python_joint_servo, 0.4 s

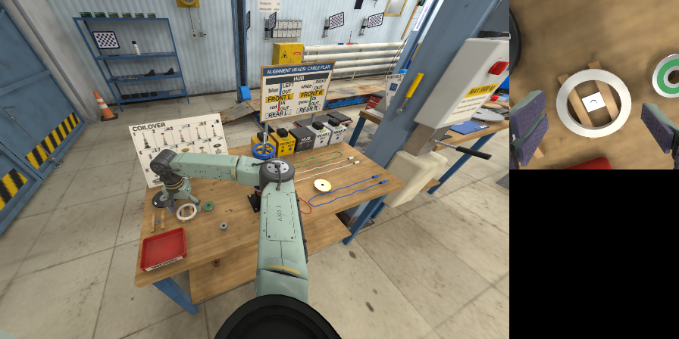R joints -5 88 -92 93 -92 88 -97, 563 428 33, 0 0 -100, 26 -97 0, 98. Torso joints 605. Base. Head 17 41. Camera 237 25 623, 72 22 -66, 30 -96 0
arm.servo_j([-0.090, 1.537, -1.603, 1.629, -1.607, 1.541, -1.685])
arm.gripper.move(0.098)
torso.move(0.605)
base.move(0.000, 0.000, 0.000)
head.move(0.300, 0.714)

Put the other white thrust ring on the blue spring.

arm.servo_j([-0.090, 1.524, -1.617, 1.627, -1.621, 1.525, -1.685])
head.move(0.297, 0.714)
